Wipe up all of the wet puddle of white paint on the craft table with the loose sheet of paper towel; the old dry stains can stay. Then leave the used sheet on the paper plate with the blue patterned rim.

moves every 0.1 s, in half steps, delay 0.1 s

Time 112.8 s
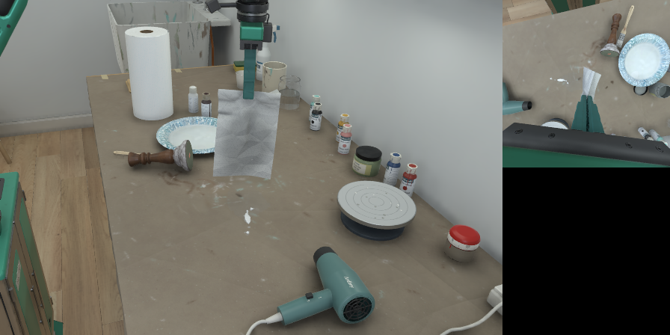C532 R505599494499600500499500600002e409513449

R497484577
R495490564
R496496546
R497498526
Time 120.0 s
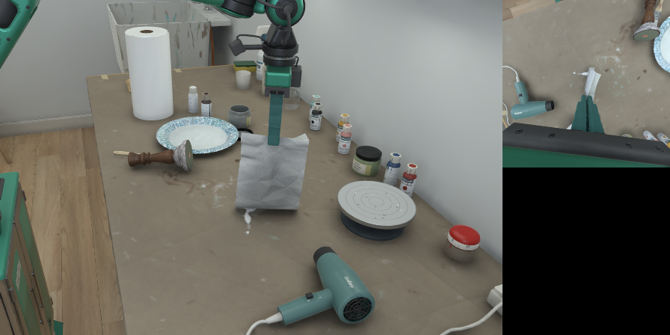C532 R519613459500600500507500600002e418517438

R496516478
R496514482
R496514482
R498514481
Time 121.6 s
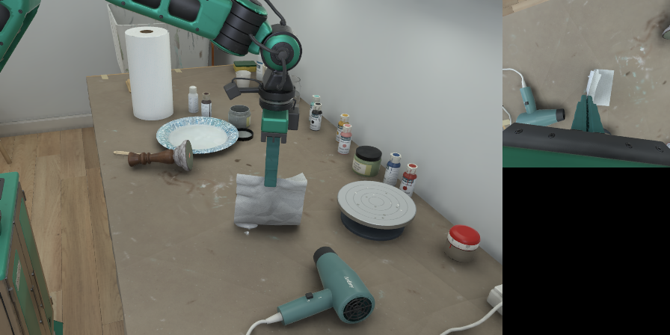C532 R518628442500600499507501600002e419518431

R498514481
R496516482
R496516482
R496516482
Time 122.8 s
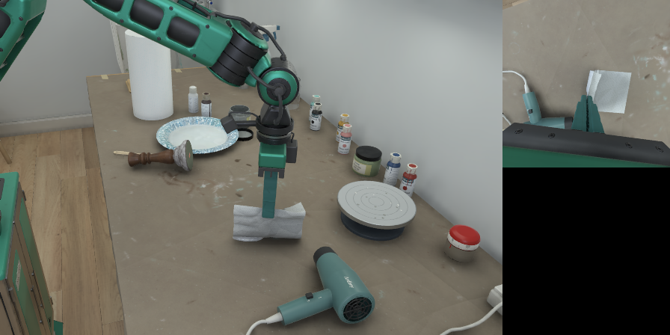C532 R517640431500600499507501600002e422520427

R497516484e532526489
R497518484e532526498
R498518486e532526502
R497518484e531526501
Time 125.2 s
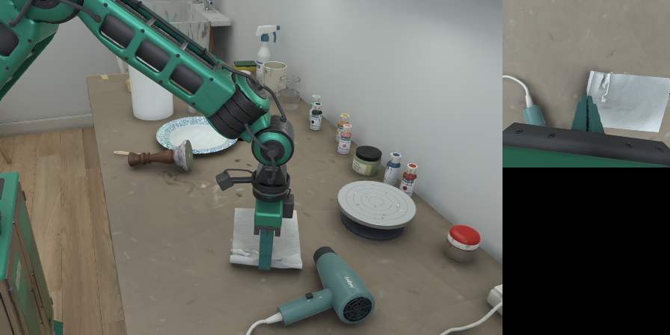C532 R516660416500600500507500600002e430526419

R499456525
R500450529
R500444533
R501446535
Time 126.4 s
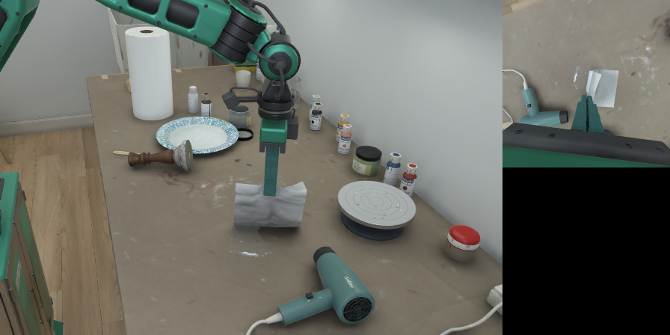C532 R517629440500600500507500600002e420518428

R502454546
R501454544
R499456545
R499454545
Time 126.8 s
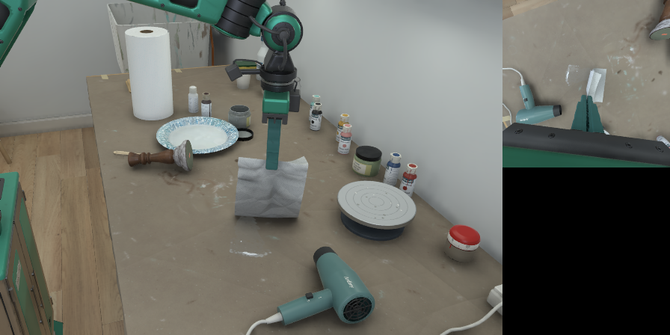C532 R518619449500600500507500600002e418517432

R502456546
R501456544
R500460542
R500462542
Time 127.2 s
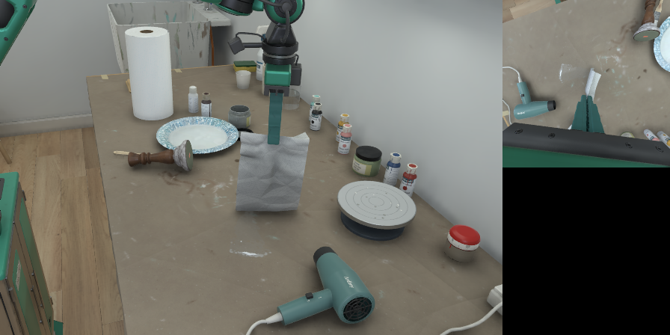C532 R519610459500600500507500600002e417516436

R502460550
R502456555
R500454560
R501460557
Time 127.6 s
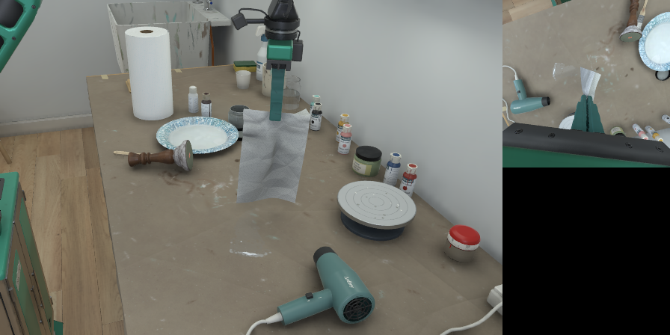C532 R520601471500600500507500600002e418518442

R502472550
R501482539
R499490521
hold
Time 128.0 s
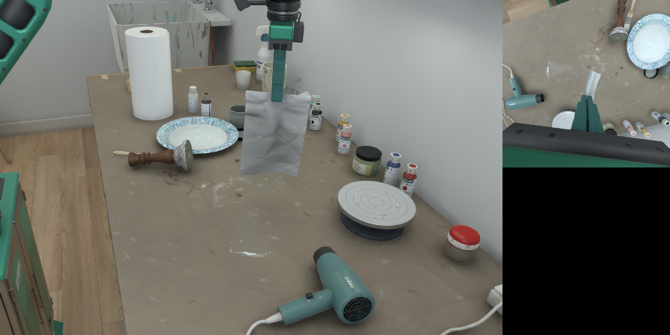C532 R521596481500600500507500600002e420520448

hold
hold
hold
hold
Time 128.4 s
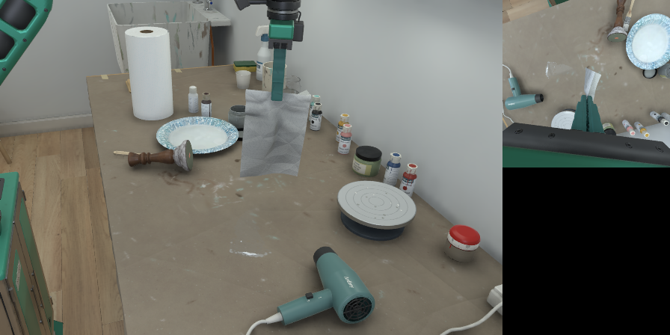C532 R521596481500600500507500600002e420520449

hold
hold
hold
hold
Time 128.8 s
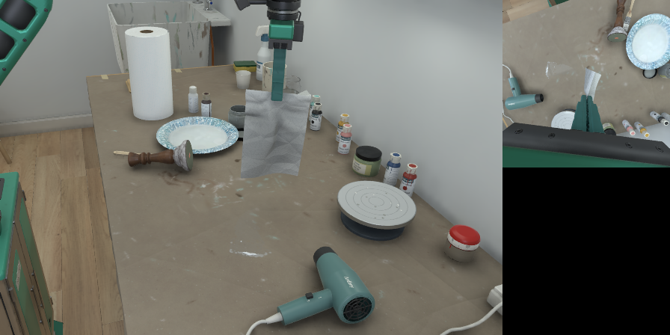C532 R521596481500600500507500600002e420520449

hold
hold
hold
hold
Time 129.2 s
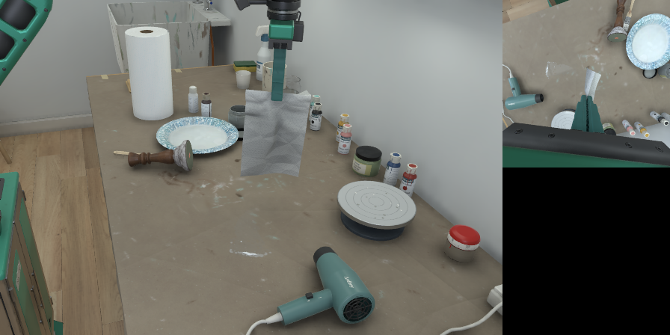C532 R521596481500600500507500600002e420520449

hold
hold
hold
hold
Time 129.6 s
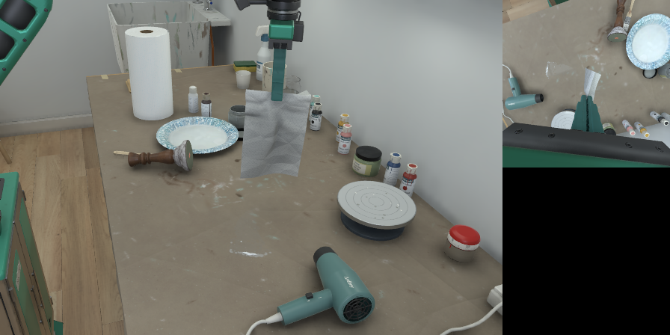C532 R521596481500600500507500600002e420520449

hold
hold
hold
hold
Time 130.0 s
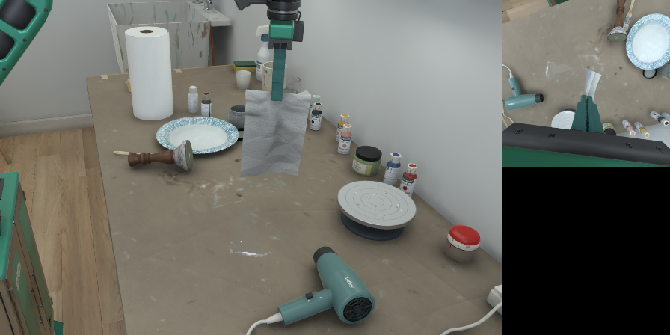C532 R521596481500600500507500600002e420520449

hold
hold
R488500479500504500500
R480502458501506502500
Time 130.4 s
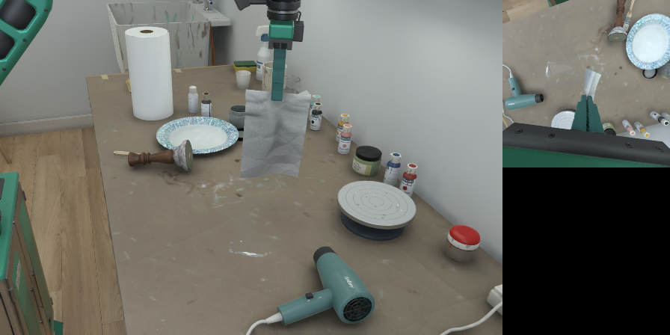C532 R520596481500600500508500600002e420520449

R474502446501510502500
R471504439500512500500
R468504433500512500500
R470504432500512500500
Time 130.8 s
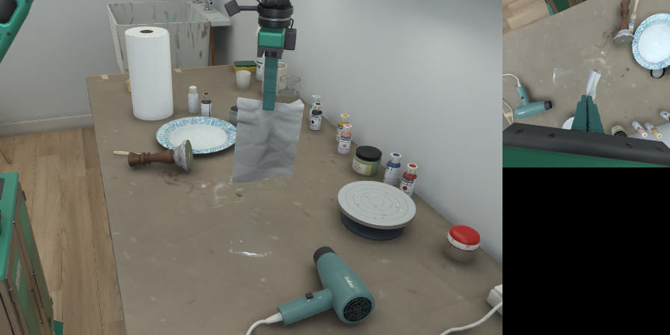C532 R515597469500600500515500599002e415516442

R471504434500512500500
R471504434500512500500
R471510434500512500500
R473518440500510500500
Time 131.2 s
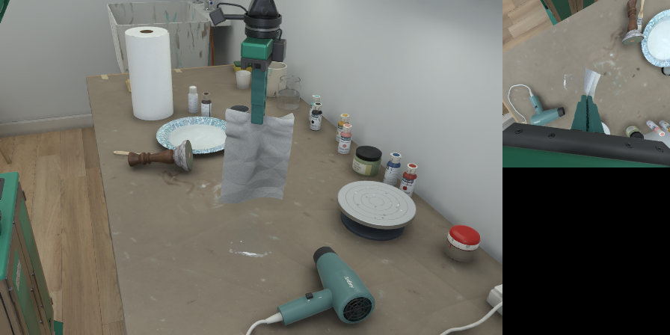C532 R509599455500600500524500597002e408510434

R474528441500510500500
R479538446500510500500
R478534444500508500500
R478526440500504500500
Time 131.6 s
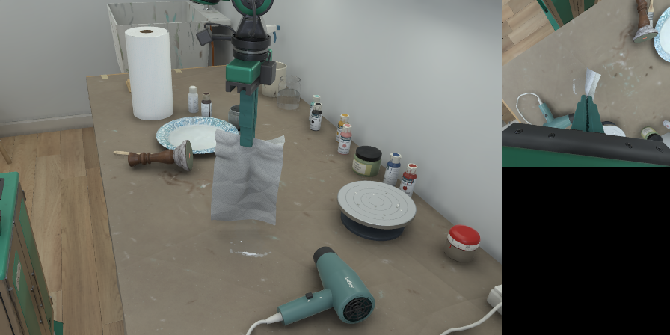C532 R504606442500600500531500595002e403508428

R477522438500502500500
R477526438
R480524448
R484522457
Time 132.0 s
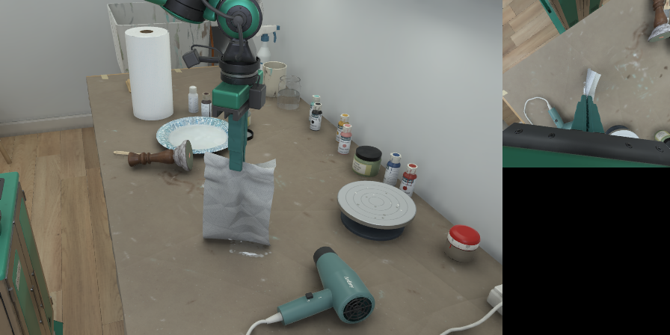C532 R500612429500600500532500595002e400506423

R487518468
R492516479
R493514481
R491514482
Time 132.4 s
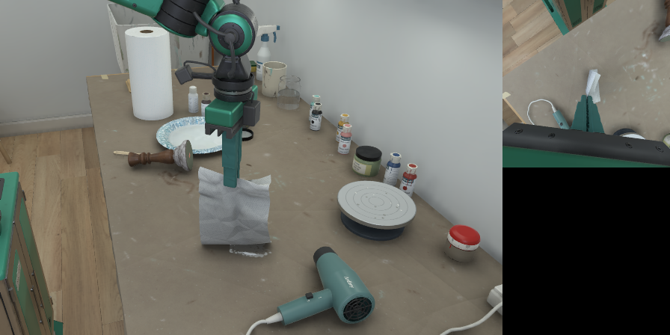C532 R498616423500600500532500595002e399506421

R492514484
R492514484
R492512484
R492512484
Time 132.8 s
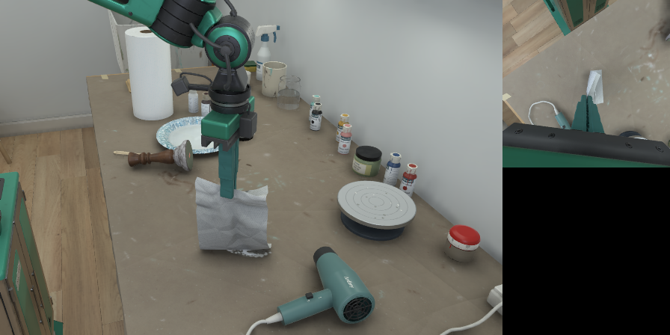C532 R497620420500600500532500595002e399506420

R492514484
R491514482
R491514482
R493514481
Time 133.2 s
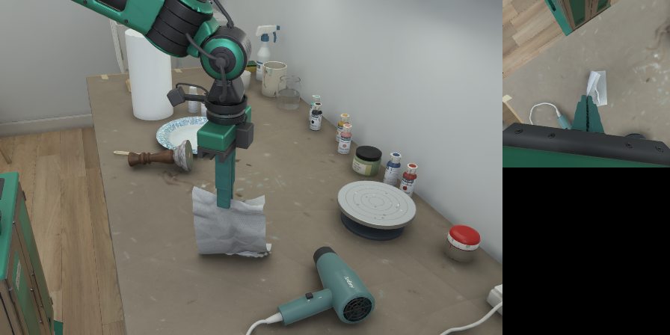C532 R495623416500600500532500595002e400506419

R494514483
R492512484
R492514484
R491514482
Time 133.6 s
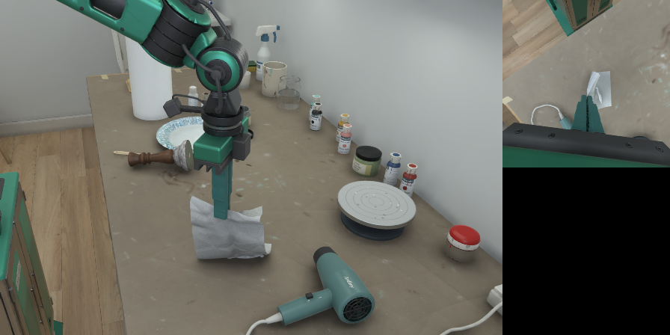C532 R494627413500600500532500595002e400507418

R491514482
R491514482
R494514483
R494514483
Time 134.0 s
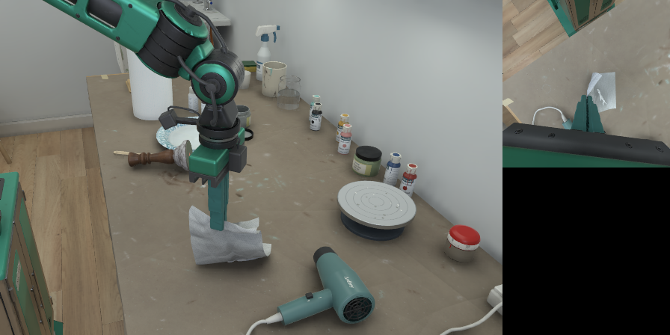C532 R493630409500600500532500595002e401507417

R492514484
R492514484
R492514484
R492516484
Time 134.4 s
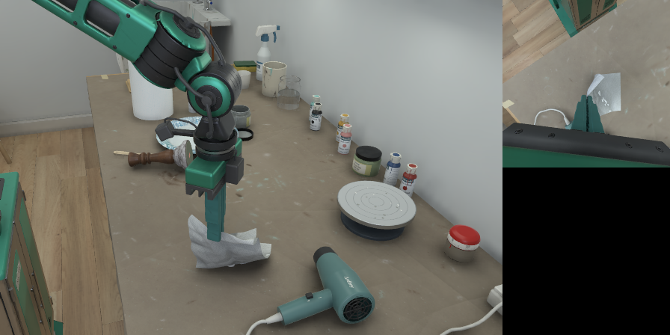C532 R492634406500600500532500595002e402508415

R492516484
R493514486
R493514486
R493516486
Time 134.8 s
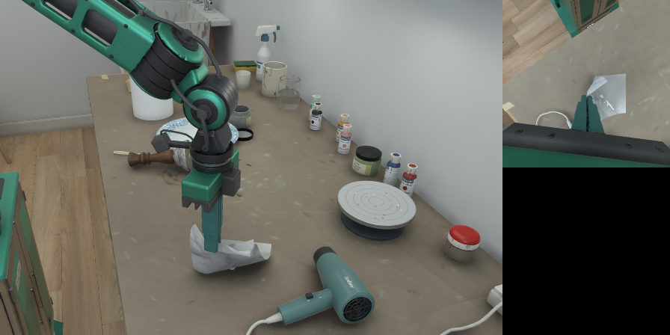C532 R491638403500600500532500595002e403508414

R493516486
R495516485
R494516483
R492518484
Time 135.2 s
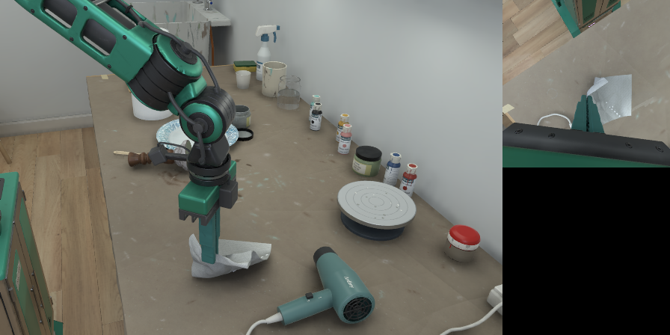C532 R490642400500600500532500595002e404509413

R493516486
R494516487
R494516487
R494518487
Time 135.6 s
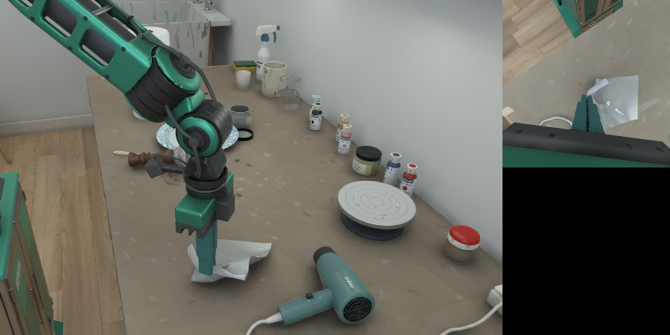C532 R489646397500600500532500595002e406510412

R494518487
R494518487
R494518487
R494518487
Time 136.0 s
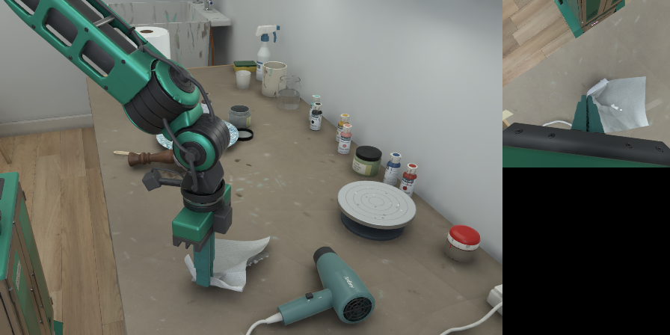C532 R488650394500600500532500595002e408512410

R495518489
R495520489
R495520489
R495518489
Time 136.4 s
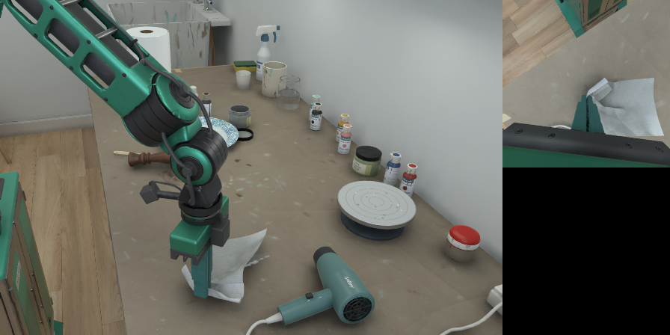C532 R487655392500600500532500595002e410513409

R495516489
R494516487
R493516486
R492516484
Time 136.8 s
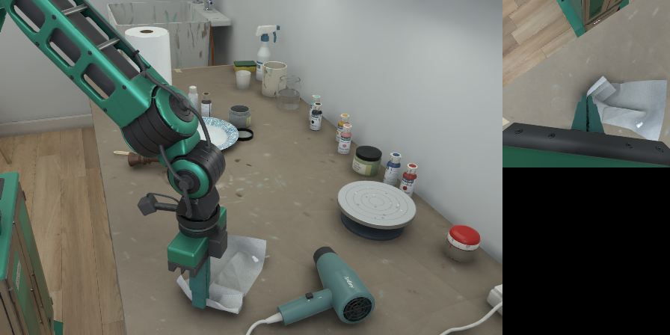C532 R486659389500600500532500595002e412515407

R491512482
R491508480
R494502487
hold
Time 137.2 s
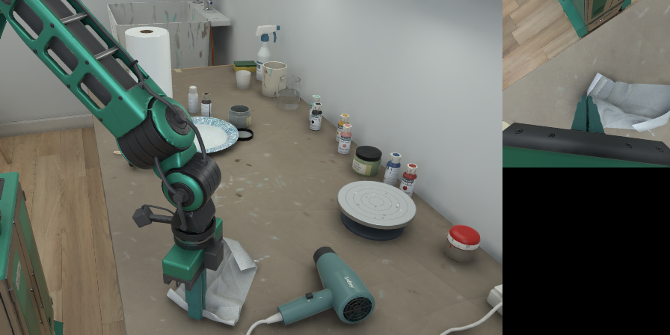C532 R485662386500600500532500595002e413516405

hold
R502484504
R502468510
R504456518
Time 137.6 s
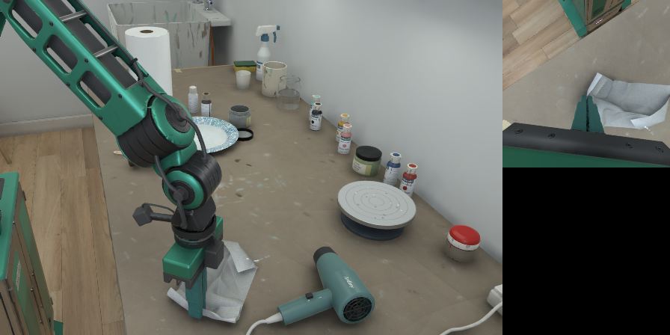C532 R485660386500600500532500595002e413515406

R507450523500502500500
R508448527
R509448529
R507450530
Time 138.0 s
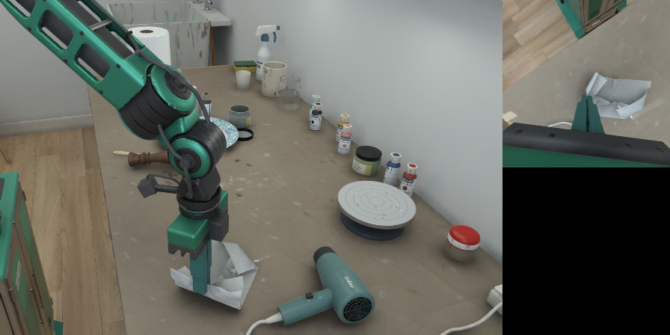C532 R487650392500600500533500594002e408512409

R508448531
R510452531
R511452532
R510456535
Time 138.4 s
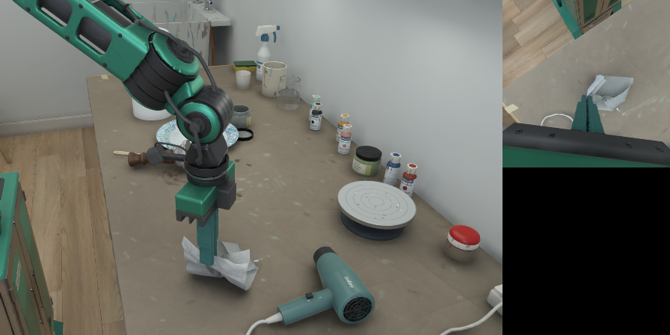C532 R490639399500600500533500594002e404509413

R511456537
R511456537
R510456535
R510458540
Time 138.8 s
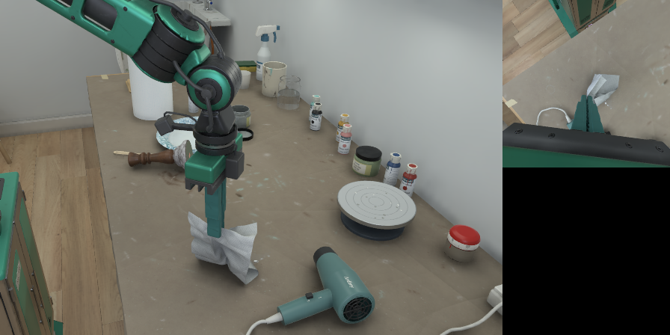C532 R492630407500600500533500594002e401507416

R510458540
R512458539
R512456539
R511460537
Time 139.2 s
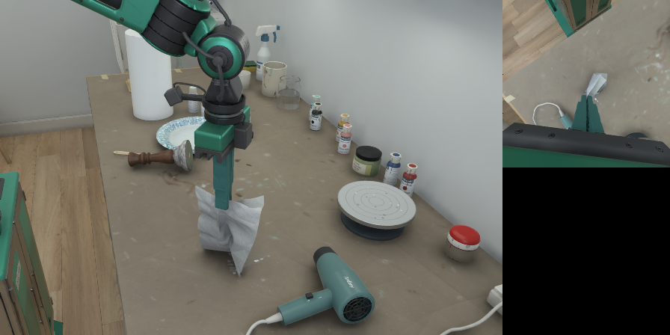C532 R495621416500600500533500594002e399506419

R512460539
R513458541
R511460537
R510462540
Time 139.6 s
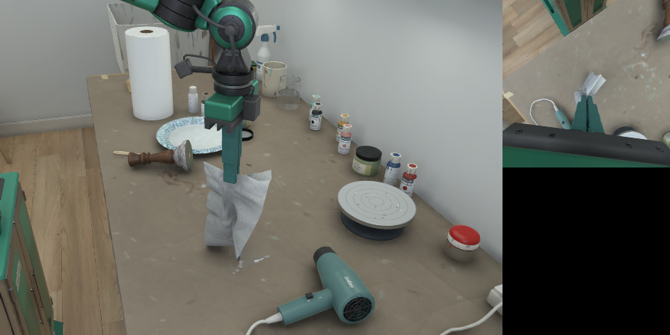C532 R498612424500600500533500594002e398506422

R512462543
R514458549
R518454556
R519456559
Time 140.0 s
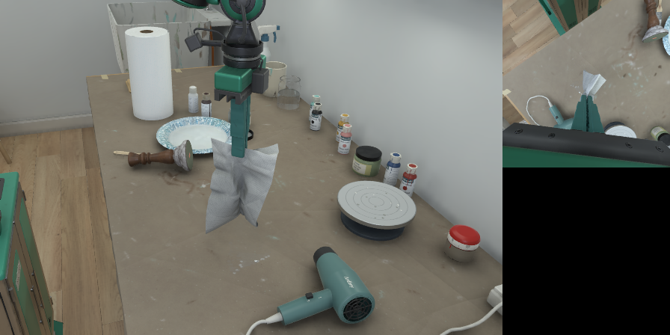C532 R502604434500600500533500594002e399506425

R519460559
R516470552
R510484540
R506494522
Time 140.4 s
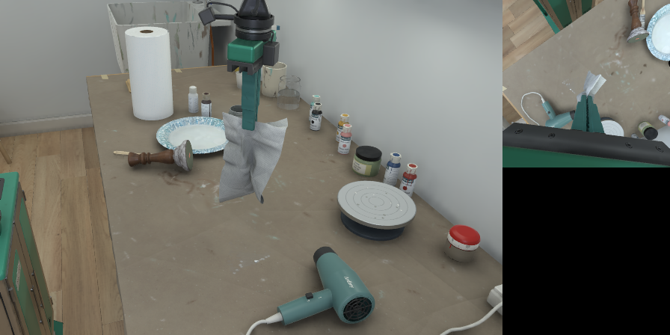C532 R506596447500600500533500594002e403507430

hold
hold
hold
hold
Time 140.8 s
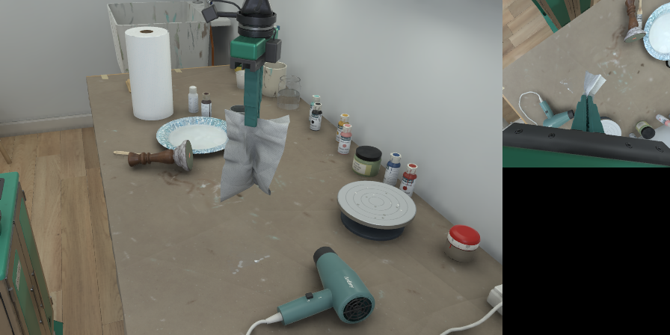C532 R507596448500600500533500594002e404508431

hold
hold
hold
hold
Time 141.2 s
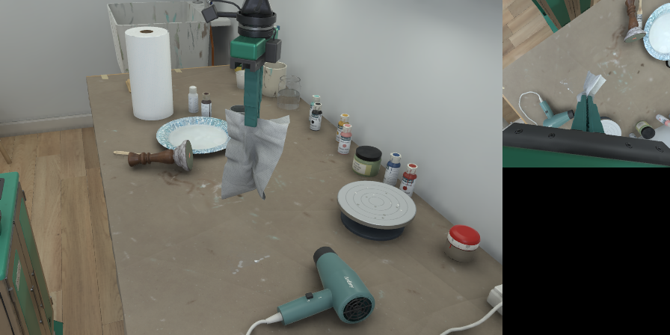C532 R507596448500600500533500594002e404508431

R492498526
R486498555
R482498579
R481498595
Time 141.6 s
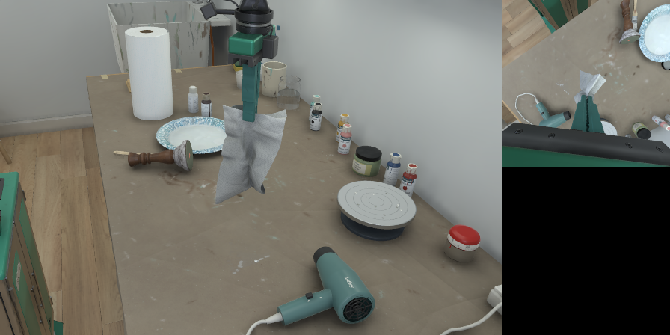C532 R505596456500600500533500594002e403508432

R480498602
R480500602
R479500605
R480500602
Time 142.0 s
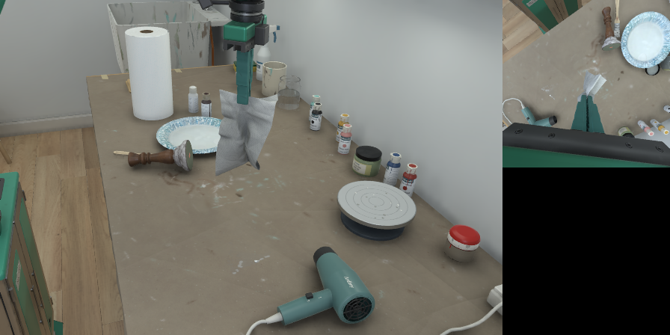C532 R502597479500600500533500594002e404509440

R479498605
R481500604
R478500603
R474500603
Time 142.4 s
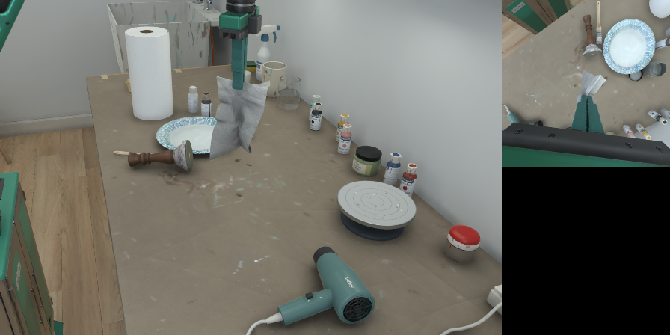C532 R498597502500600500533500594002e406512451

R468498600
R461498600
R454498595
R446500588
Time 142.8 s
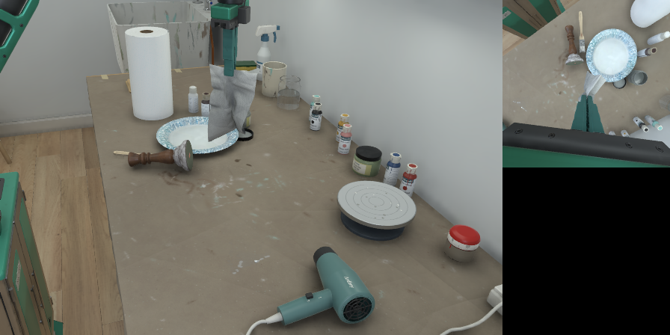C532 R491597524500600500533500594002e407516463

R438498585
R434498585
R433504583
R434514580
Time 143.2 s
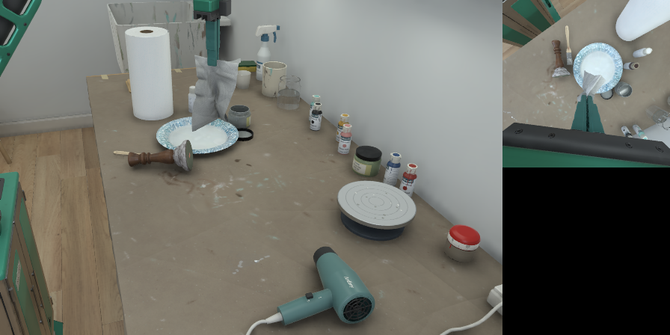C532 R478597543500600500533500594002e403518472

R443538567
R451562556
R472584533
R485596516
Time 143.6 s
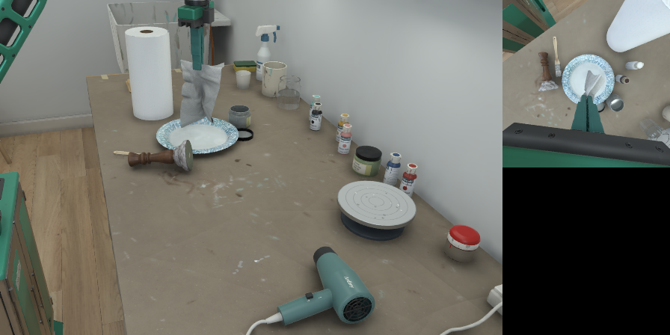C532 R467607557500600500533500594002e401521479

R495604503
R496602500
R497602499
R497602499
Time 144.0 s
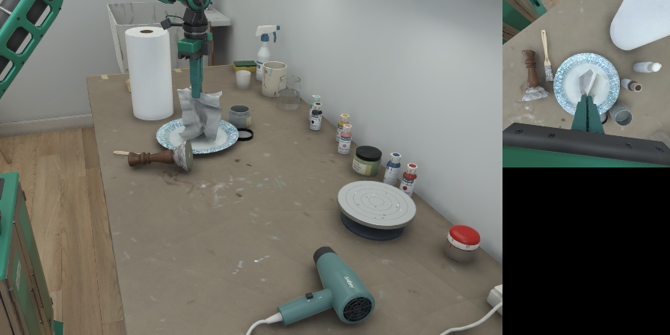C532 R467630558500600500533500594002e408525479

R497594499
R499584498
R497570499e544552523
R499550498e536546520
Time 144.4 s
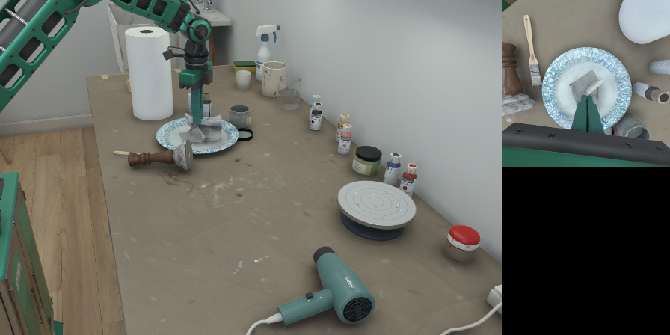C532 R467651558500600500533500594002e415532481

R499526498e526536518
Re518528516
hold
hold
